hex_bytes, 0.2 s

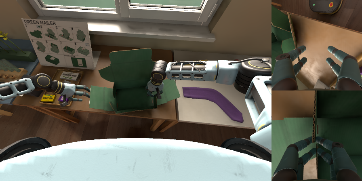R 107 614 307, 0 100 0, -99 0 -13, 0, tips 19 -12 130, 19 3 129, -19 7 131, -19 -7 131. L -302 592 280, 48 87 13, -86 49 -11, 54, tips 18 36 131, 19 -35 131, -19 -35 131, -19 35 131. Base. Head 0 62. Camera 1444, 0 88 47, 100 0 0

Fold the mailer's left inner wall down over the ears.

800800800800800800FFF8008008008008008008008008008008008007F87067EB8387FF7FE81A800800800800800800800800800800800800800800800800800
